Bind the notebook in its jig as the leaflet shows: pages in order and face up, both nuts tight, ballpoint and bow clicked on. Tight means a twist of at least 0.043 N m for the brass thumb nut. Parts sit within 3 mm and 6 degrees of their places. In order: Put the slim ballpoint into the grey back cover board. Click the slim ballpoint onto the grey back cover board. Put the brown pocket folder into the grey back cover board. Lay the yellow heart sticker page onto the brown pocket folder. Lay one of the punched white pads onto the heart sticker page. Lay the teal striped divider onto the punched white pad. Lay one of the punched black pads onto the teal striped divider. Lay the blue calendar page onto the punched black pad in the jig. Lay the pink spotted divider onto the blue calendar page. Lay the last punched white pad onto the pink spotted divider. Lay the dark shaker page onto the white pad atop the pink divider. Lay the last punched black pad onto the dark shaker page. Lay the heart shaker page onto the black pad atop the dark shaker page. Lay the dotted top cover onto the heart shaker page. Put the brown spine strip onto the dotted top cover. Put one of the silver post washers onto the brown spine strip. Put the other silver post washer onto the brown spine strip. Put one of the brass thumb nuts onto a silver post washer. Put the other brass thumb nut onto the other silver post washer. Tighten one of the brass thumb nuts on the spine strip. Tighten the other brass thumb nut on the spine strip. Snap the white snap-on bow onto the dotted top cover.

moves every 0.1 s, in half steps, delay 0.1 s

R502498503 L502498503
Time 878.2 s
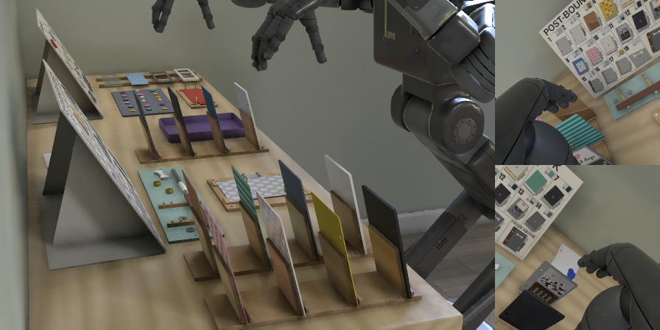C519 R465560653500600500406500466096t515488623i521606624m504606625r487607622l472604602e502545732 L518560553500600500594500534096t515512623i521394624m504394625r487393622l472396602e598560541

B501504499
B505513498
B510525496
B515536495
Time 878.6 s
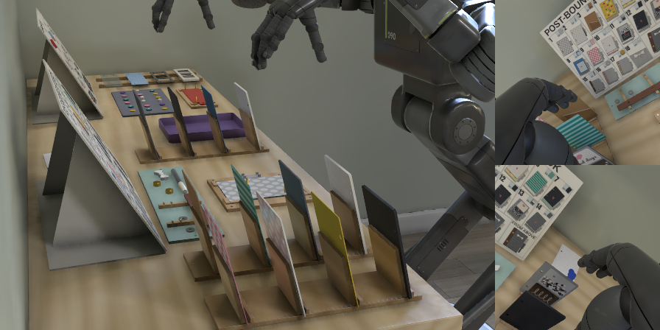C519 R465560650500600500406500467096t515488623i521606624m504606625r487607622l472604602e502545727 L517559550500600500594500533096t515512623i521394624m504394625r487393622l472396602e597560536

B519546493
B522552492
B523556491
L500496504 B523556491
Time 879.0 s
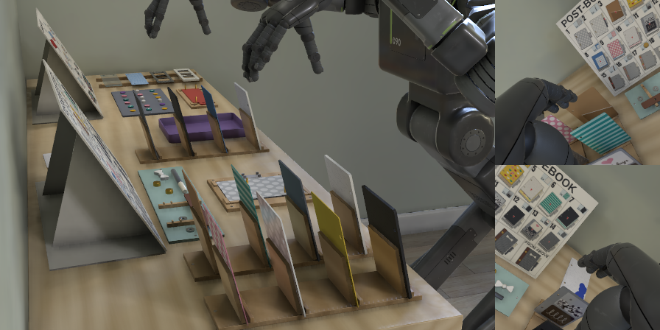C519 R463560628500600500405500469096t515488623i521606624m504606625r487607622l472604602e502545706 L513560527500600500595500531096t515512623i521394624m504394625r487393622l472396602e593560513

B521552492
B519546493
B515538494
B511527495
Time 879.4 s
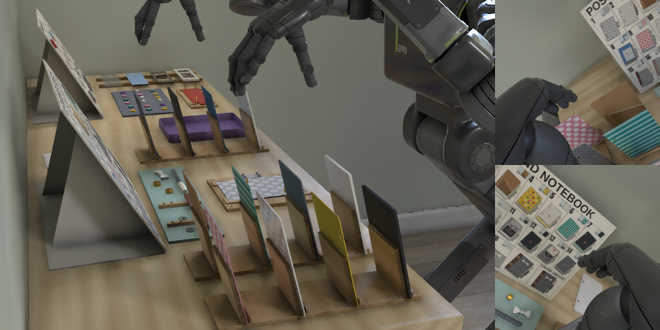C519 R461560609500600501404500471096t515488623i521606624m504606625r487607622l472604602e502545687 L508560507500600501596500529096t515512623i521394624m504394625r487393622l472396602e588560492

B506515498
hold
hold
hold
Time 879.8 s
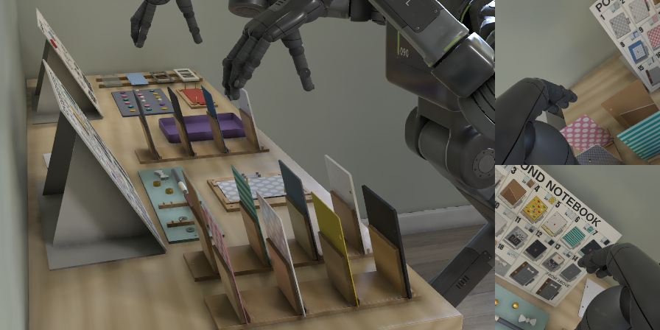C519 R461560607500600500404500471096t515488623i521606624m504606625r487607622l472604602e501546684 L507559504500600500596500528096t515512623i521394624m504394625r487393622l472396602e587560488

hold
hold
hold
hold
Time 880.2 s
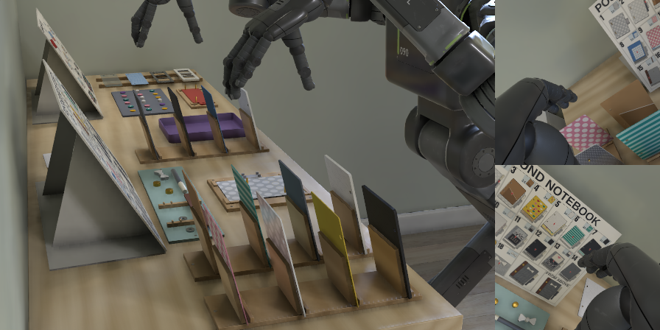C519 R461560606500600500404500471096t515488623i521606624m504606625r487607622l472604602e501545683 L507560504500600500596500529096t515512623i521394624m504394625r487393622l472396602e588560488

hold
hold
hold
hold
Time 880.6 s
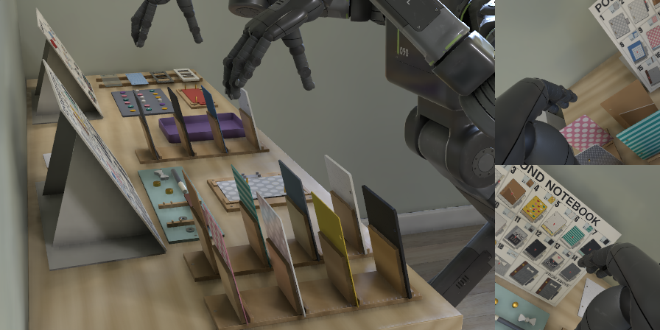C519 R461560606500600500404500471096t515488623i521606624m504606625r487607622l472604602e501545683 L508560504500600500596500529096t515512623i521394624m504394625r487393622l472396602e588560488

R501504502 L501504502
R501518502e498502508 L501518502e489528502
R499538503e494512513 L499536503e481554503
R498554504e491526513 L498554504501500497500e478572502
R498560501499500498500e490536511 L498558501e484570501
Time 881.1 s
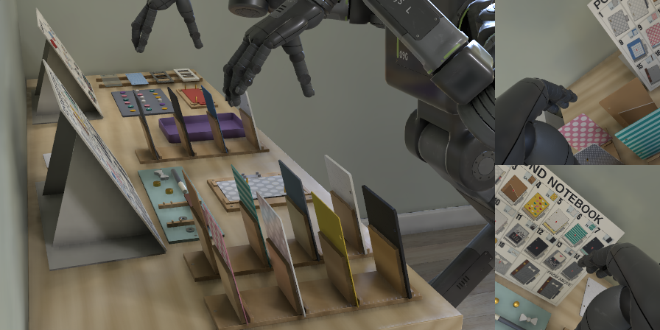C519 R460565606500600501404500471096t515488623i521606624m504606625r487607622l472604602e500548685 L507565504500600500596499529096t515512623i521394624m504394625r487393622l472396602e585569488

R501554502e489536509 L501554502e487564499
R502548503e487538506 L504548502e486562497
R504542502e486540504 L504544502e483562496
R504536502e485538502 L502534503e479558497
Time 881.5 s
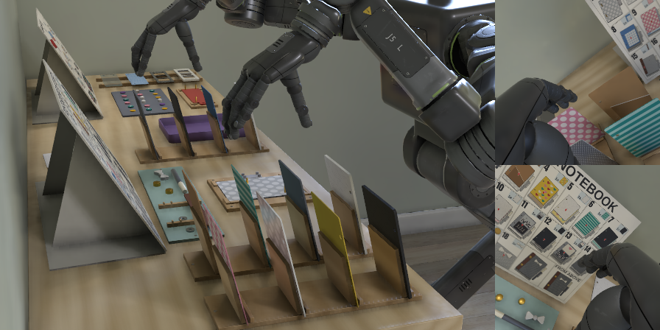C519 R460576606501600500404501471096t515488623i521606624m504606625r487607622l472604602e498556687 L507576504501600501596499529096t515512623i521394624m504394625r487393622l472396602e583581487

R505520504e488526500 L503520505498500501500e477546498
R505502504501500502500e494508502 L505502504e484524501
hold
hold
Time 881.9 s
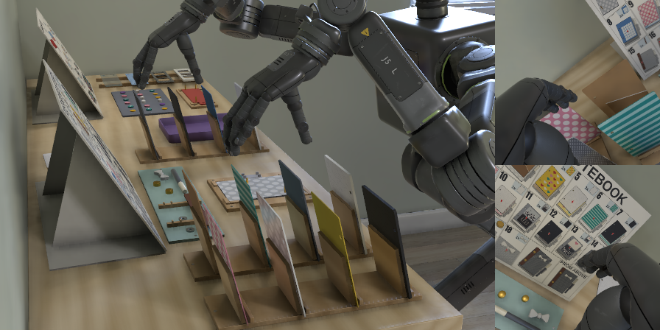C519 R460580606500600501404500472096t515488623i521606624m504606625r487607622l472604602e497558687 L507580504500600500596500529096t515512623i521394624m504394625r487393622l472396602e580587487

hold
hold
hold
hold
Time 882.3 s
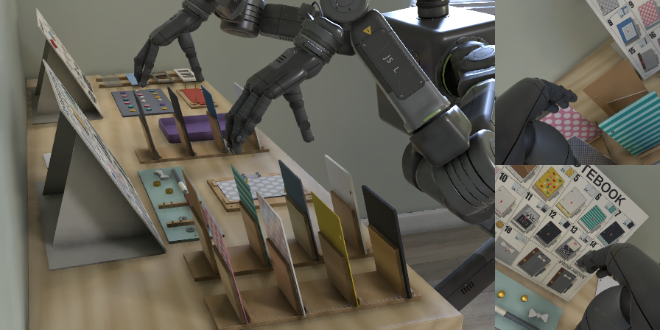C519 R461580606500600501404500471096t515488623i521606624m504606625r487607622l472604602e497558687 L508580504500600500596500529096t515512623i521394624m504394625r487393622l472396602e580587487

Ri501500500m501500500r500484501l500495502
Ri502500500r500456492l502471507
Ri502500500m502500500r502439465l506443491
Rr503454448l507443463
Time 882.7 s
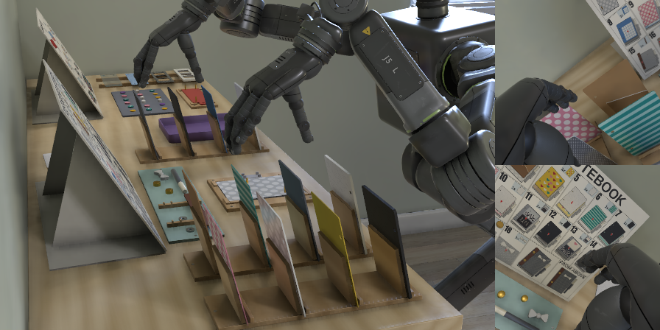C519 R461580606500600501404500471096t515488623i523605624m505606625r487572618l473584609e497558687 L508580504501600500596499529096t515512623i521394624m504394625r487393622l472396602e580587487

Rl504469455
Rr501497482l500493469
Rr500500496l500500490
Rr500501496l501501495
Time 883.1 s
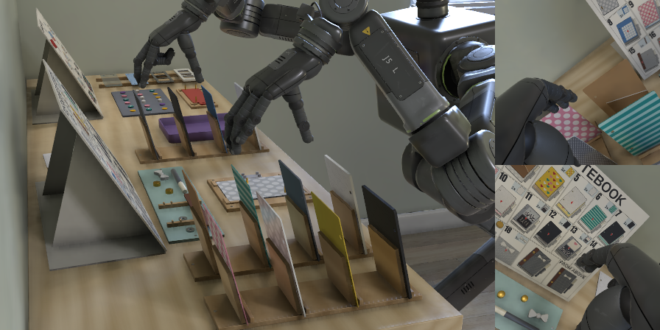C519 R461580606500600501404500471096t515488623i523606624m506606625r490539570l478538563e497559687 L508580504501600500596499529096t515512623i521394624m504394625r487393622l472396602e580587487

Rr500501496 Li499500500m500504500
Rr500500498l501500498 Li498500500m500524497r500516501l500505502
Rr500500499 Li496500500m501550480r500543492l502529507
Li495500500m502554456r502561465l506557491
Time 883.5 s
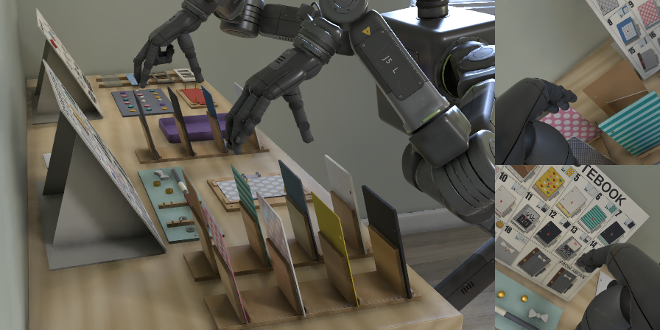C519 R461580606500600501404500471096t515488623i523606624m506606625r490540567l479539559e497559687 L508580504501600500596499529094t515512623i520394624m504411624r487404623l472400604e580587487

Lm502532457r503546448l507557463
Rl500501500 Lm501511475l504531455
Ll500507469
Lm500501495l500500490
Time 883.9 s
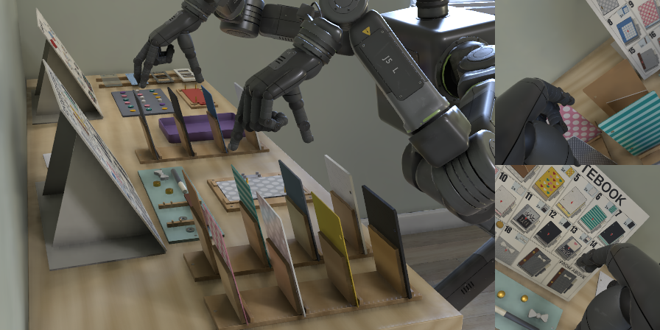C519 R461580606500600501404500471096t515488623i523606624m506606625r490540566l479539559e497559687 L508580504501600500596499529071t515512623i515396624m506456578r490460571l478462567e580587487

Lr500500496l501499495
Re505480508
Re511456514 Lr500500498l500500498
Re517438515 Lr500500499
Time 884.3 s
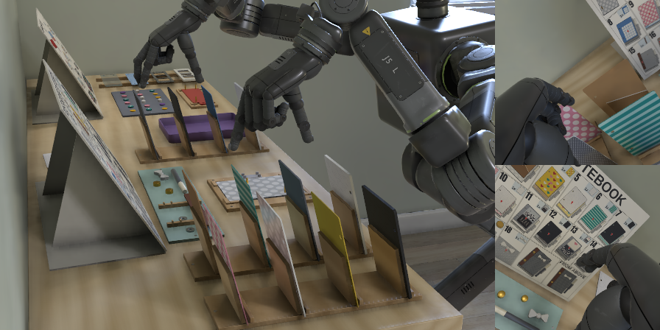C519 R461580606500600501404501471096t515488623i523606624m506606625r490540566l479539559e498555688 L508580504501600500596499529071t515512623i515396624m506456574r490460567l479461560e580587487

Re521430515 Le500500500
Re526426512
Re527432509 Ll500499500
Re528434503
